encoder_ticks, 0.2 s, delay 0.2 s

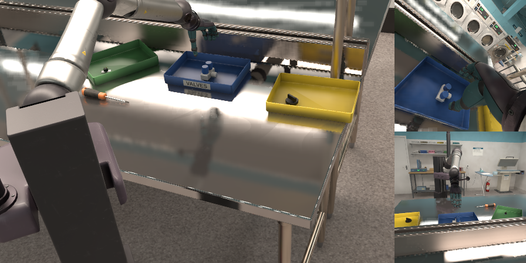R joints 34 70 -27 51 49 20 -26, 614 -542 1067, 10 -11 -99, 67 -73 14, 84, tips 15 -3 124, 21 97 126, 4 96 125, -13 97 122, -28 97 106. Torso joints 876. Camera -879 -63 1848, 77 -22 -60, -34 -94 -10
2431,2845,1738,2632,2609,2278,1747,84,15,-3,124,21,97,126,4,96,125,-13,97,122,-28,97,106,876

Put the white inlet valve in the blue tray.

2415,2772,1742,2726,2632,2268,1695,84,15,-4,124,21,97,126,4,97,125,-13,96,122,-28,98,106,875
